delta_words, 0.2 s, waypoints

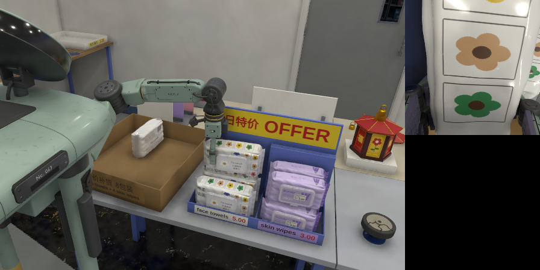R 60 627 1007, 5 100 6, -16 6 -98, 64. Base. Camera 1570, 1 48 88, 100 -3 0

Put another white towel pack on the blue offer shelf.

R down 1 tipaway 0 open 1 B500500500
